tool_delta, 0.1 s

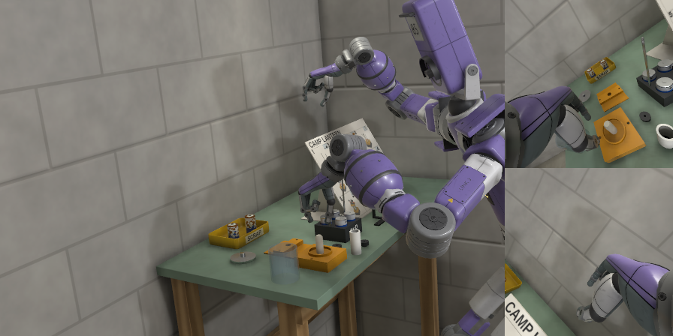R 181 262 1987, -32 94 12, -88 -34 33, 28, tips 16 17 124, 15 77 126, 6 44 74, -10 40 66. L 121 507 1484, 0 100 0, 84 0 -54, 20, tips 15 -23 124, 15 -72 126, 6 -43 74, -10 -41 66. Base. Camera 643, -2 23 97, 99 11 0

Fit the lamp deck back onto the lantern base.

R500500500500500500499t500500500i500500500m500500500r500500500 L517487526500500507501t500500500i500500500m500500500r500500500 B500500500
